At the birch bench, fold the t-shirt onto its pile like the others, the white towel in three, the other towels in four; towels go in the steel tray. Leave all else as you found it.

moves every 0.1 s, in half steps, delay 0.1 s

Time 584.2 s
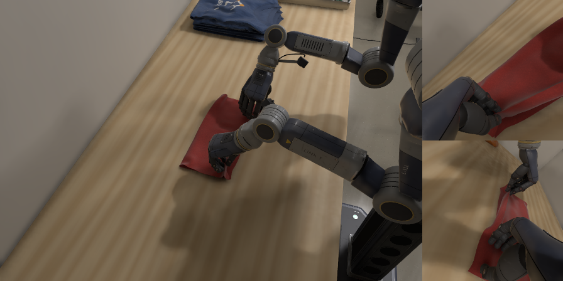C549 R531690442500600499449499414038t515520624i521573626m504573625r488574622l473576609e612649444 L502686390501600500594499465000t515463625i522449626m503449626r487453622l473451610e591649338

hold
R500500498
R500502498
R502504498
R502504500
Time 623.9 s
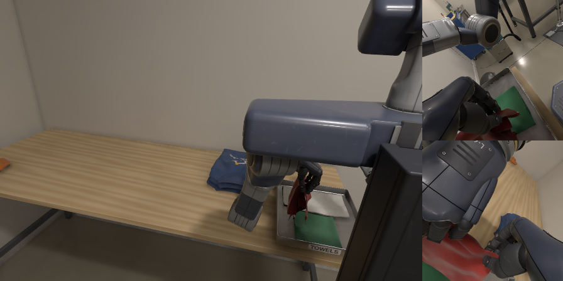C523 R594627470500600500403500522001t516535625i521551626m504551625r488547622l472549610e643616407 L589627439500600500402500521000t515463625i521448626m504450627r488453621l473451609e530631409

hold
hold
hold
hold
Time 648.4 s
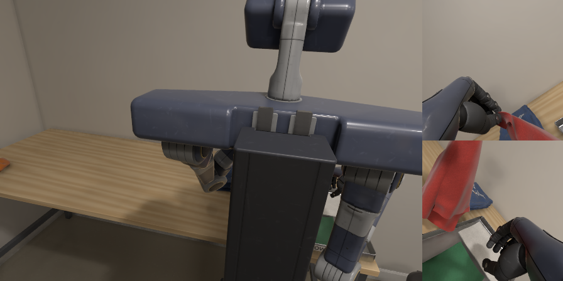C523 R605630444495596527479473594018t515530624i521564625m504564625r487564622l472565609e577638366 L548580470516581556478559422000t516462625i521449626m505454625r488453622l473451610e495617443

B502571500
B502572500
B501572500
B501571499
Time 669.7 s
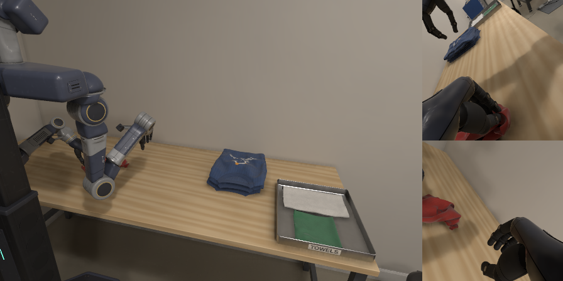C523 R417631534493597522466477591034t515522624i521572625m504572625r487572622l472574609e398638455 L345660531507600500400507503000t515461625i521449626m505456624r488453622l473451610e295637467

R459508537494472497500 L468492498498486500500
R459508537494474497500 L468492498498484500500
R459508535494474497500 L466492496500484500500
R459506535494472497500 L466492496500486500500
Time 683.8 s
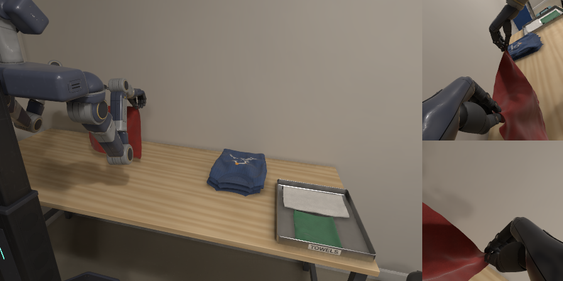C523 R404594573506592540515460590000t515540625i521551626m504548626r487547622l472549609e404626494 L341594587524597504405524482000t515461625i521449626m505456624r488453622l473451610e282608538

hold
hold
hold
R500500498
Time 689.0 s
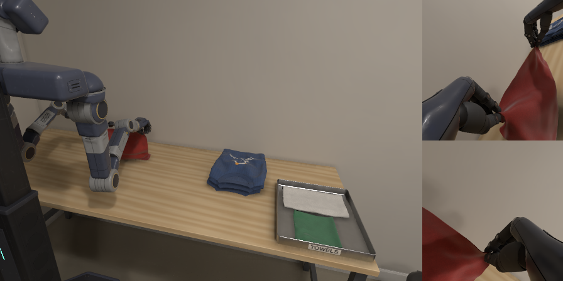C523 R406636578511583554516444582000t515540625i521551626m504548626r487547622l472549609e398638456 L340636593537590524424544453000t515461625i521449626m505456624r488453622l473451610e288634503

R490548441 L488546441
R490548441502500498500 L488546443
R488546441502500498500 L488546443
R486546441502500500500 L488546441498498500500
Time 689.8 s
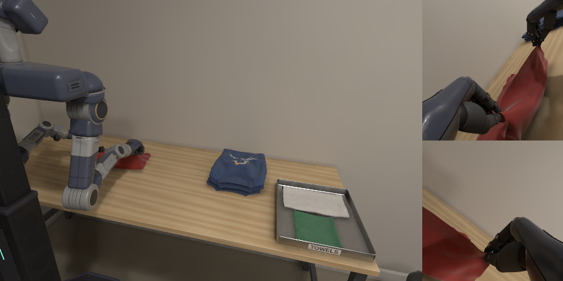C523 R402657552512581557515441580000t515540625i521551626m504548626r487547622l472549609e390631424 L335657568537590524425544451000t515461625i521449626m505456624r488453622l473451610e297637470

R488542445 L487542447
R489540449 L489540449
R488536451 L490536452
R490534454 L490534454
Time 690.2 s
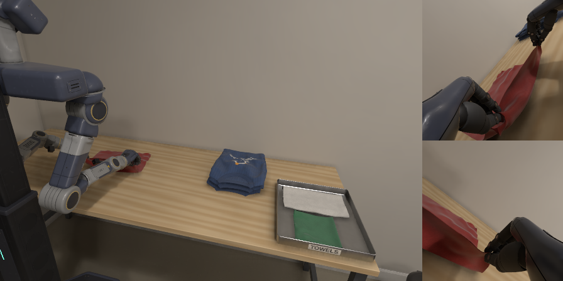C523 R399666541512581558516441579000t515540625i521551626m504548626r487547622l472549609e378625416 L333665557537590524425544451000t515461625i521449626m505456624r488453622l473451610e301635459

R490534454 L490532454
R490534454 L490532452
R492534454 L490534454e525484464
R494532456 L492532456
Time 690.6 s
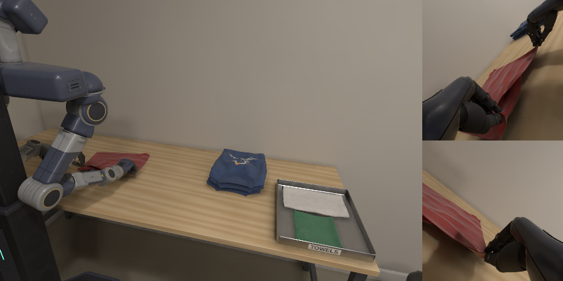C523 R397673531512581558515441579000t515540625i521551626m504548626r487547622l472549609e368619413 L330673547537590524425544451000t515461625i521449626m505456624r488453622l473451610e306631450

R495520473 L495518473
hold
L500500500
hold
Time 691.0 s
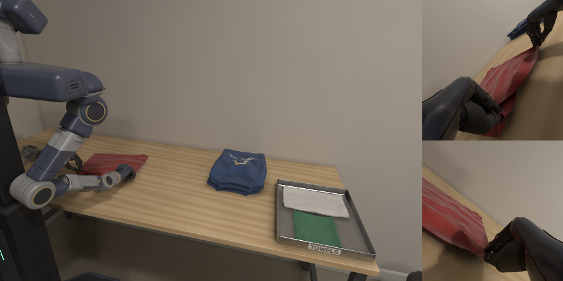C523 R397676528512581558516441579000t515540625i521551626m504548626r487547622l472549609e366617412 L330675543537590524425544451000t515461625i521449626m505456624r488453622l473451610e308630448

hold
R500500498
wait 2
L500500500e489500496
Le479500494
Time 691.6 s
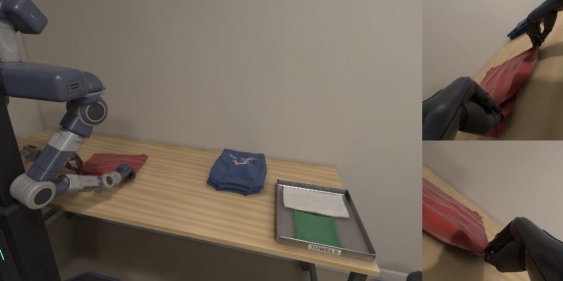C523 R397676528512581558516441579000t515540625i521551626m504548626r487547622l472549609e366617412 L330675543537590524425544451000t515461625i521449626m505456624r488453622l473451610e307630448

Le479500494
R500500498t501510496i500494498m500499498r500503500l500502500 L499500494t501490497i499505498m500497501r500497500l499498500
R501502496t500499498i500504500m500509500r500507500l499510501 L496502487500498500500t501500499i500493501m499490502r500493500l498490501
R501504496t500489499i500508499m500519502r499516500l499516501 L495502483t500510500i500488500m499478504r500483500l499483500
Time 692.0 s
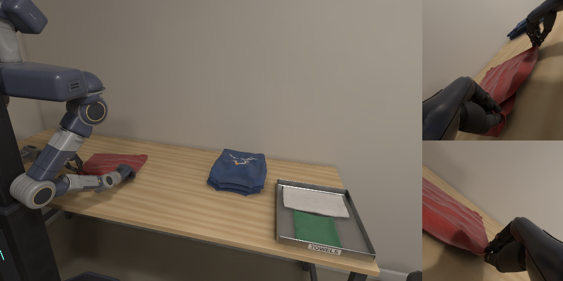C523 R397676528512581558515441579000t515540625i521551626m504550625r487550622l472552609e366617412 L330676542537590524425544450000t515460624i521447626m505453624r488450622l472448610e304630446

R501504496t500487500i500515500m500514500r500517500l500517500 L497502481t500513500i500487499m500484501r500486500l500486500e493492482
Rt500487500i500515499m500511499l501510499 L498502487t500513500i500489499m500488499r500492499
Rt500494500i500510499l501505499 L499500494t500506500i500495499m500495498r500494500l501495499
Ri500503500
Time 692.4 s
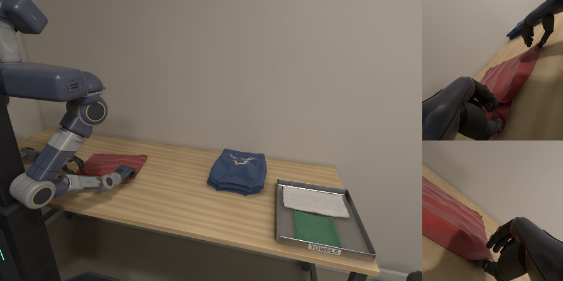C523 R397677527512581558515441579024t515527624i521566625m504566625r487566622l472568609e366617412 L329676540537590524425544450024t515473624i521434625m504435625r488437621l472434610e304629444

hold
Rt500501500 Lt500499500
Ll500499500
hold
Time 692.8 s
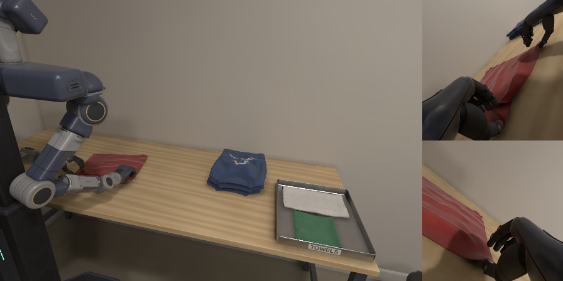C523 R397677527512581558516441579024t515527624i521566626m504567625r487567622l472569609e366617412 L329676540537590524425544450024t515473624i521434625m504434625r488433622l472432609e304629444

hold
hold
R499492494498500502500t500498500i500502500m500502500r500502500l500502500 L497492493499498504500t500502500i500498500m500498500r500498500l500498500
R498484487493502503500t500494500i500506500m500506500r500506500l500506500 L496484487497494508500t500506500i500494500m500494500r500494500l500494500e492490478
R498482489491500503500 L496480487494494509500e486488477
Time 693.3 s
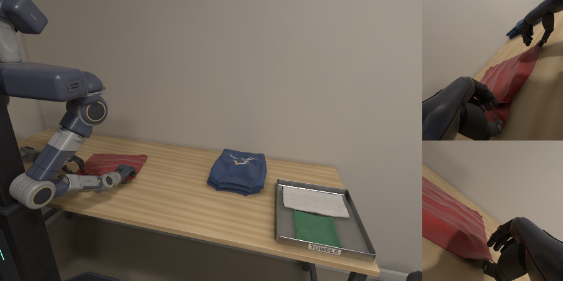C523 R397675526511582556517443581028t515526624i521569626m504569625r487569622l472571609e367616410 L329674538534591524425541448028t515475624i521432625m504431625r488431622l472429609e303627441

R499480494491500503500 L496478491494492509500e487490481
R502476502487498502500 L498476500492484509500
R504474511484494501500 L499474508490478508500
R504468521482494501500 L499472514490474508500
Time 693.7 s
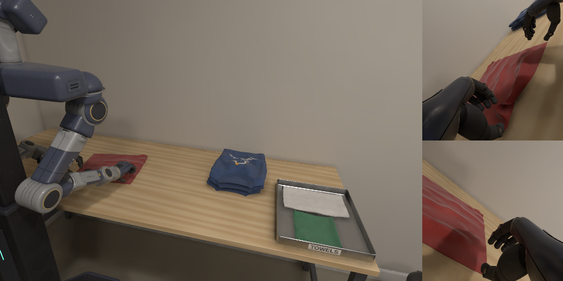C523 R397670526509587548515451586036t515522624i521572626m504573625r487572622l472574609e382618405 L327669538525594521429533438036t515478624i521428625m504428625r488427622l472425609e302625438

R504466525481494503500 L501470516490472508500e499494492
R501468527481492503500 L501470518491472506500e492498497
R499468526481492503500 L499470518493472507500e499502504
R497468526481494503500 L498470520490472508500
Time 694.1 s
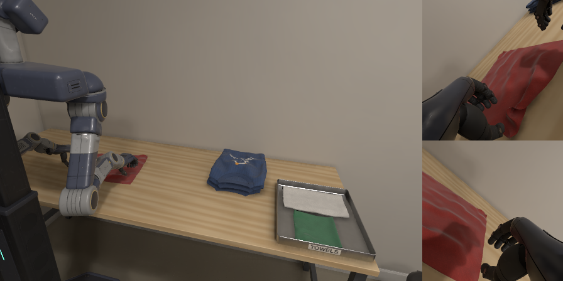C523 R397663531505593535512464593036t515522624i521572626m504573625r487573622l472574609e404625412 L327663542515597519442524422036t515478624i521428625m504428625r488427622l472425609e302625437

R500468524482492501500 L499470518490472508500
R502468525482492501500 L497470518490474508500
R500470522483494503500 L497472518491474506500
R498480512489496502500 L496482511495484505500
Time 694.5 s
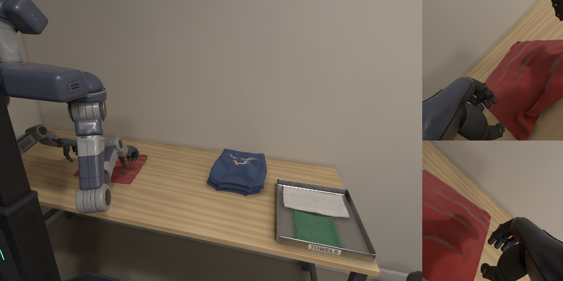C523 R397657537501597523507477597036t515522624i521572626m504573625r487573622l472574609e406632425 L327657546506599513458515410036t515478624i521428625m504428625r488427622l472425609e304628442

L497494504500494502500
hold
R500498498
R502500502 L500500500500498500500
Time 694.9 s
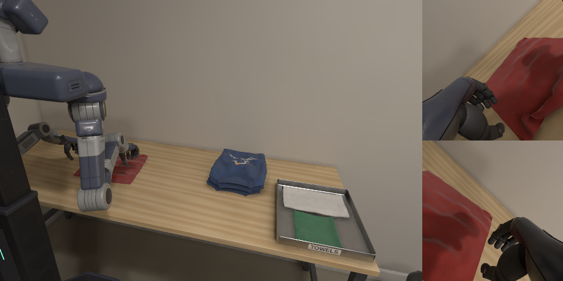C523 R397656537501598521506479598036t515522624i521572626m504573625r487573622l472574609e405632426 L326656546505599513461514409036t515478624i521428625m504428625r488427622l472425609e304628443

R504510523496500499500 L499510514498490500500
R506520544492498501500 L501520529496482501500
R507524554490498500500 L500524536494476501500
R507524554490498500500 L500526536494474501500
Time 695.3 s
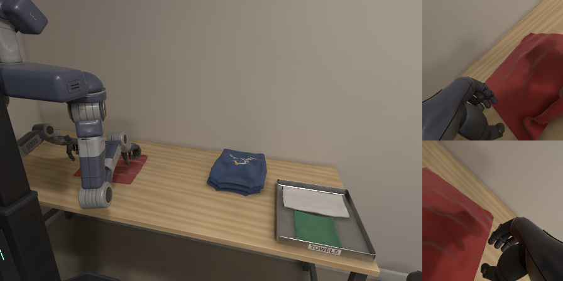C523 R398660545501599516505484599036t515522624i521572626m504573625r487573622l472574609e401636437 L326660552503599511472511405036t515478624i521428625m504428625r488427622l472425609e304631448

R507524552492498501500 L502526535494476501500
R507524550492498501500 L502524533496476501500
R508522546490498500500 L501524531496476501500
R507524542490498500500 L501524529494478501500
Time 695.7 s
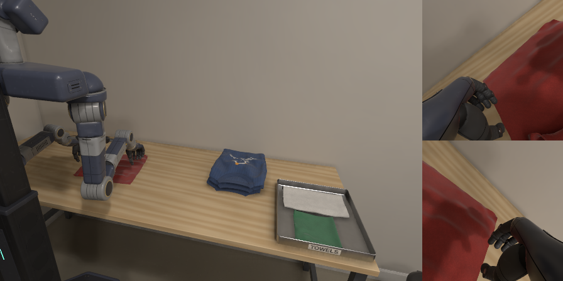C523 R400665556500600508504492600036t515522624i521572626m504573625r487573622l472574609e396638452 L327666559501600506490507401036t515478624i521428625m504428625r488427622l472425609e302635457

R504526535494498499500 L499526526494486501500
R504526525496500499500 L500526520
R503526517496502499500 L501526514496500499500
R502524511496500499500 L501524508496500499500
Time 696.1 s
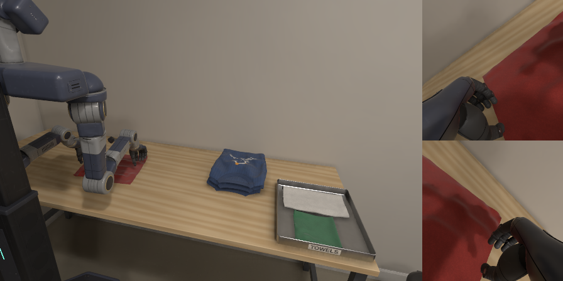C523 R401672562500600503503497600036t515522624i521572626m504573625r487573622l472574609e394638459 L327672564500600502496502400036t515478624i521428625m504428625r488427622l472425609e298637465

R499522504498500500500 L499522504
R500522500 L500522502
R498522500 L500522500
R498518498 L500518498
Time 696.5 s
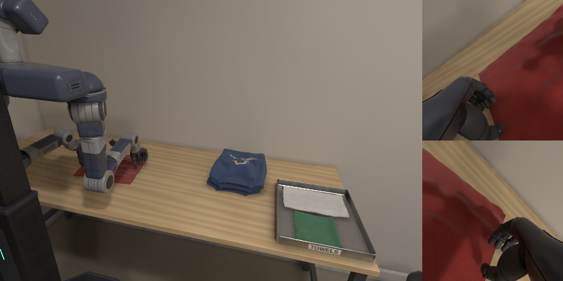C523 R401677563500600502503498600036t515522624i521572626m504573625r487573622l472574609e394638460 L327677565500600501497501400036t515478624i521428625m504428625r488427622l472425609e298637465

R500510498 L500510498
hold
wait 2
R498500498 L498500498
R498504498 L498504498
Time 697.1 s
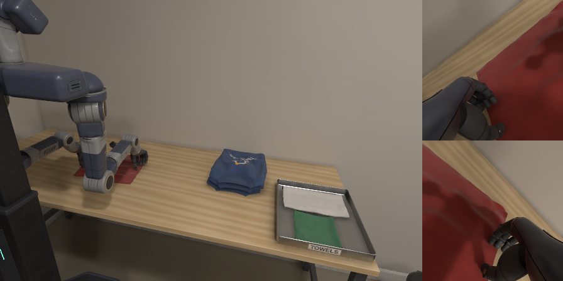C523 R401678563500600502503498600036t515522624i521572626m504573625r487573622l472574609e394638460 L327678565500600501497501400036t515478624i521428625m504428625r488427622l472425609e298637465

R498508498 L500508498
R500508500 L500508498
R500508500 L500508498
hold
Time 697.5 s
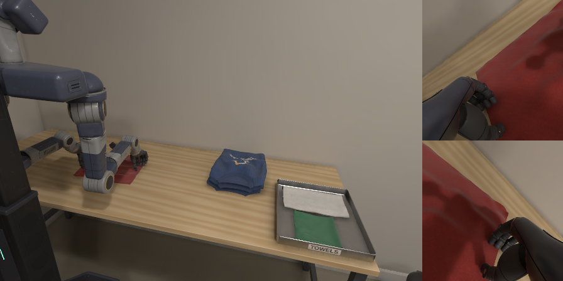C523 R401679563500600502503498600037t515521624i521572626m504573625r487573622l472574609e394638460 L327679565500600502497502400036t514478624i521428625m504428625r488427622l472425609e298637465

hold
Rt501500501 Lt501501500
Rt501501501
hold
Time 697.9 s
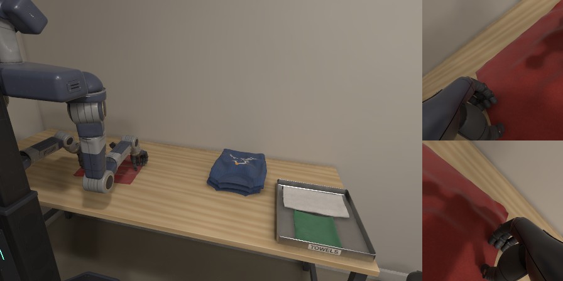C523 R401679564500600502503498600037t515520625i521572626m504573625r487573622l472574609e394638460 L327679565500600501497502400036t514479624i521428625m504428625r488427622l472425609e298637465

R501510496 L498508498
Lt501498500r500505500l500505500
Lt501493499i499503500m500501500
Rt501506500i500494500m500495500r500494500l500495500 Lt501490499i499504500m500502500
Rt500506500
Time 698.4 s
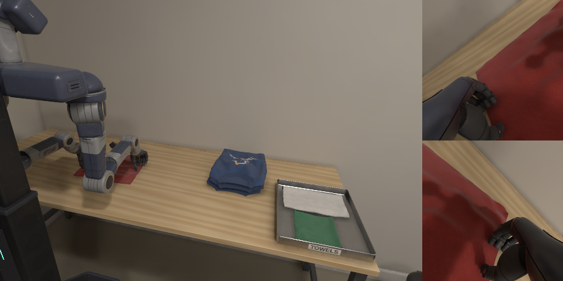C523 R401679563500600502503498600035t515521625i521571626m504572625r487571622l472574609e394638460 L327679565500600502497502400031t515475623i521430625m504428625r488432622l472430609e298637465

R500508498t500506500i500494500m500495500r500494500l500495500 Lt501492499i500504499m500503500r500502500l500502500
Rt500501500i500494500m500495500r500494500l500495500 Lt501495499i500504499m500503500r500503500l500503500
Ri500494500m500495500r500494500l500495500 Lt500496499i500504499m500504500
Rt501500499i500494499m500495500r500494500l501495500 Lt500497500i500503500r500503500l500503500
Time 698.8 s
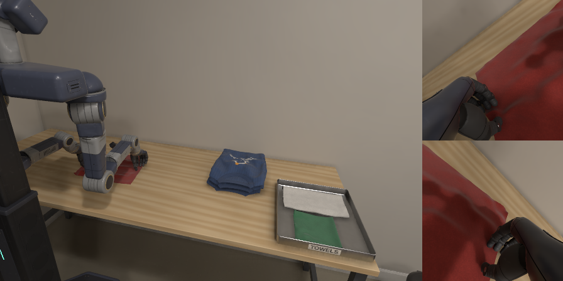C523 R401679564500600502503498600026t514523625i521563626m504565625r487563622l472566609e394638460 L327680565500600502497502400019t516467622i521434624m504432624r488435622l472432609e298637465

Ri500494500m500495500r500494500l501495500 Li500503500
Ri500494500m500495500r500494500l500495500 L501508496t500498500m500502500r500502500l500502500
Rm500495500r500494500l500495500 Lt500497500i500503500m500502500r500502500l500502500
Ri500494500m500495500r500494500l500495500 Lm500502500r500502500l500502500
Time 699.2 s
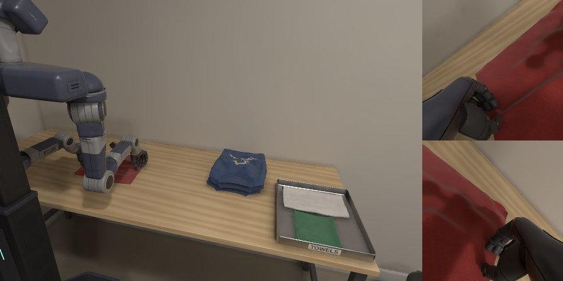C523 R401679564500600502503498600020t515522624i521556626m504559625r487556622l472560609e394638460 L327680565500600502497502400015t516465622i521436624m504435624r488437622l472435609e298637465

R501508496i500494500m500495500r500494500l500495500 Lt500497499i500503499m500502500r500502500l500502500
Ri500493499m500495500r500494499l500495500 L501506496t500497499i500504499m500502500r500502500l500502500
Ri500493498m500494500r500495499l500495500 Lm500502500
R499510496m500494500l500495500 L499506496
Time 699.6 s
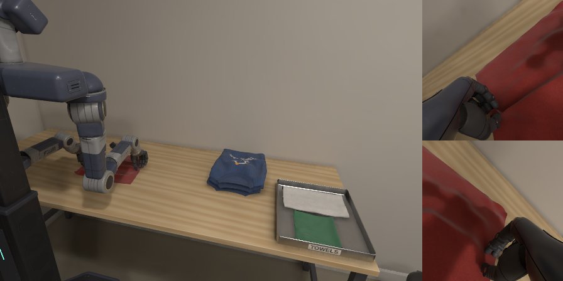C523 R401679564500600502503498600013t515523624i521549625m504553626r487549621l472554609e394638460 L327680565500600502497502400009t516462622i521439624m504437624r488439622l472437609e298637465

Rm500494499l500495500 Lr500501500l500501500
Rt500506500i500501500m500499499 L499508496
R501508494t501511499i499498499m501499499
Rt501515498i499495499m501499499 Lm500500501
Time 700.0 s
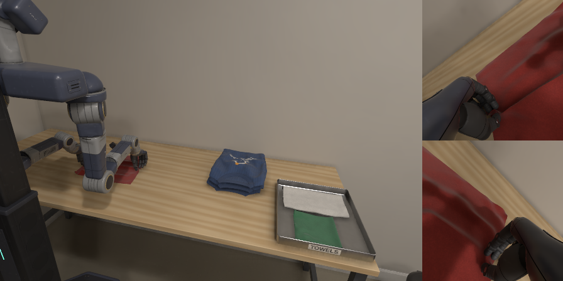C523 R401679563500600502503498600008t515525624i521548624m504549625r487547621l472549609e394638460 L327680565500600503497503400008t516462622i521439624m504438624r488440622l472438609e298637465

R500508498t501514497i499494498m500497499 Lt500499500i500502500
Rt501510498
Rt501507498i500496498m500496499 Lt500498500r500501500l500501500
R501508496t501507499 Li500502500m500501501
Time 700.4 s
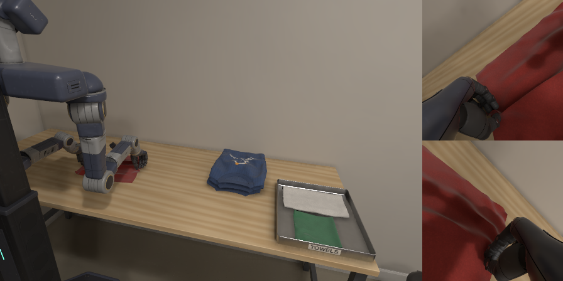C523 R401679564500600502503498600000t515533623i520543623m504547624r487547621l472549609e394638460 L327680566500600503497503400008t516462622i521440624m504438624r488440622l472438609e298637465

Rt501508499 L501508496
Lt500498500m500501500r500501500l500501500
Rt501509498m500498500 Lt500498500i500503500m500501500r500502500
Ll501502500
Lt500497499m500501500
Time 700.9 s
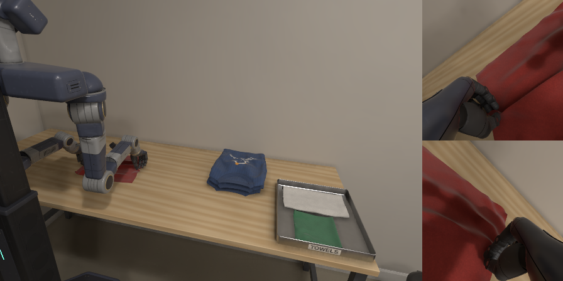C523 R401679563500600502503498600000t514533624i521542623m504545624r487547621l472549609e394638460 L327680566500600503497503400004t516460622i521441624m504440624r488443622l473441609e298637465

Li500503499m500502500r500501500l500502500
Lr500501500
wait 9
R500500498t502507498i500502501m500502500r500502501l500502500 L499506496
R500492498t501498500i502514504m499514502r500508501l498510502
R500486498t501487501i501528504m500525502r498524501l499522501 L499504496
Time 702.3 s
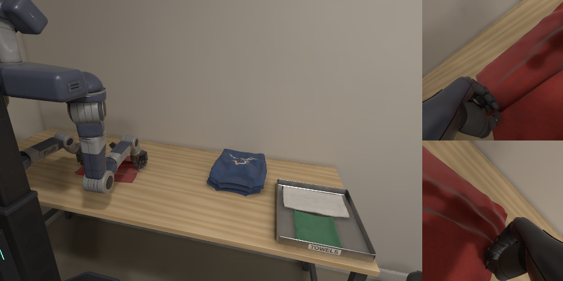C523 R401679563500600502503498600000t514535623i521544624m504546624r487548622l472550609e394638460 L327680566500600502497502400003t516459622i521442624m504441624r488444622l472442609e298637465

R500482498t500482501i500530501m500527501r499526500l500523500 L499502494
R498488498i499522499r501519500
R498494498t500493500m500510499r502509499l501508499
Rr501504499l501506499 Li500502500
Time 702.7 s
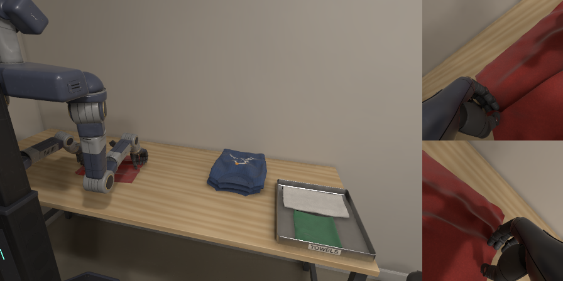C523 R401676563500600502503498600040t515518624i521574626m504574626r487574622l472574610e394638460 L327680565500600502497502400003t516459622i521442624m504441624r488444622l472442609e298637465

L500502498
Rr500501500
Lt500497499i500502499m500501500r500501500l500501500
hold
hold
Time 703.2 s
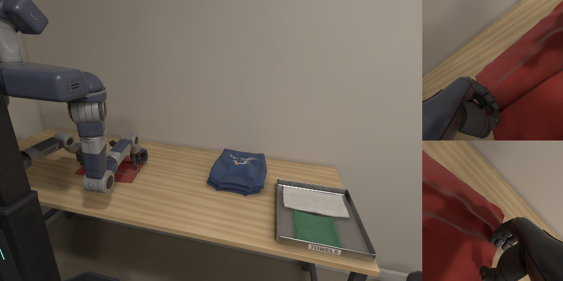C523 R401676563500600502503498600044t515517624i521576626m504576625r487577622l472579609e394638460 L327680565500600502497502400002t515459622i521443624m504442624r488445621l472443609e298637465

Li500502500
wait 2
R500496510
R500494520498502502500
R501498518 Li500502499
R500506512
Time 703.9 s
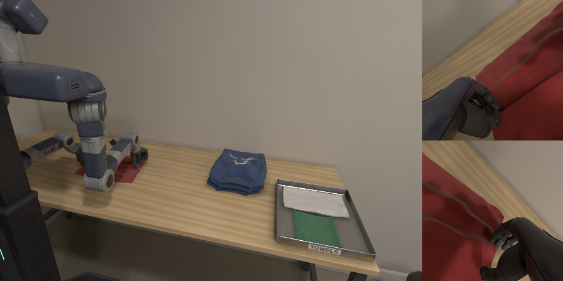C523 R401676566500600501504499600044t515517624i521576626m504576625r487577622l472579609e393637464 L327680565500600502497502400002t515459622i521443624m504442624r488445621l472443609e298637465

R501512506
R502512500
R500508498
hold
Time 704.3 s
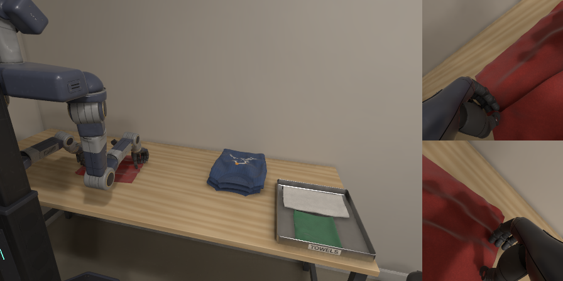C523 R401678567500600501504499600044t515517624i521576626m504576625r487577622l472579609e393637465 L327680565500600502497502400002t515459622i521443624m504442624r488445621l472443609e298637465

hold
hold
hold
R500502500
R500504500
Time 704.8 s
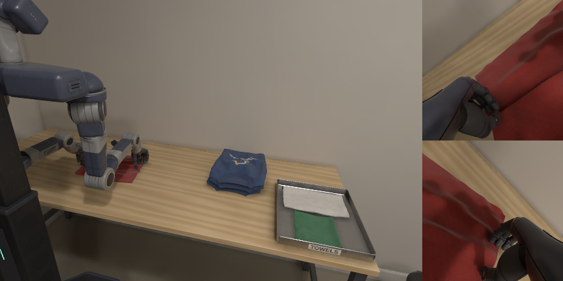C523 R401679568500600501504499600044t515517624i521576626m504576625r487577622l472579609e393637465 L327680565500600502497502400002t515459622i521443624m504442624r488445621l472443609e298637465

hold
R500502498
hold
R500502498
R500504498
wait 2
Rt500505500i500494499m500495500r500495500l500494500
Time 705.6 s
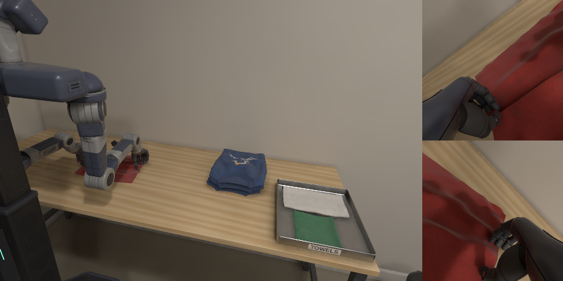C523 R401679568500600501504499600044t515517624i521576626m504576625r487577622l472579609e393637465 L327680565500600502497502400002t515459622i521443624m504442624r488445621l472443609e298637465

Ri500494500
Rr500495500l500494500
Rt500505500i500496500m500495500r500495500l500495500
Ri500494500m500495500r500495500l500495500
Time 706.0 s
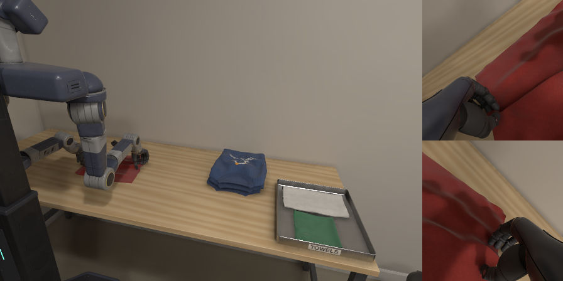C523 R401679568500600501504499600035t515520624i521570626m504571625r487571622l472572609e393637465 L327680565500600502497502400002t515459622i521443624m504442624r488445621l472443609e298637465

Rt500504500i500494500r500495500l500495500
Rt500505500i500495500m500495500r500495500l500495500
Rt500505500i500494500m500495500r500495500l500495500
Rt500506500i500494500m500495500r500495500l500495500
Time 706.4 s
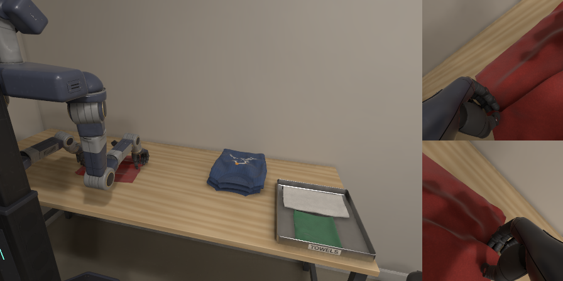C523 R401679568500600501504499600026t515523625i521563626m504565625r487564622l472566609e393637465 L327680565500600502497502400002t515459622i521443624m504442624r488445621l472443609e298637465

Rt500506500i500494500m500495500r500495500l500495500
Rt500506500i500493500m500495500r500495500l500495500
Rt500507499i500493499m500495500r500495500l500495500
Rt500507499i500493499m500495500r500495500l501495500
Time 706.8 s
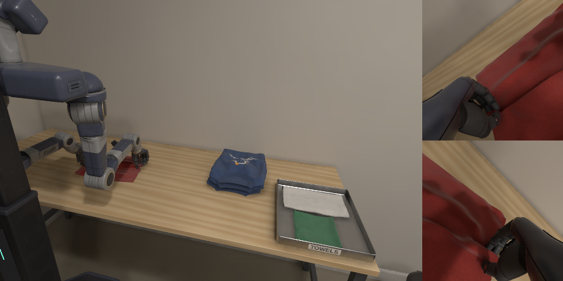C523 R401679568500600501504499600013t515529625i521555626m504559625r487558622l472559609e393637465 L327680565500600502497502400002t515459622i521443624m504442624r488445621l472443609e298637465

Rt500507500i500493499m500495500r500495500l501495500
R498504498m500495500r500495500l500495500
Rt500501500i500493499m500495500r500495500l500495500
Ri500497499m500495500r500495500l500495500
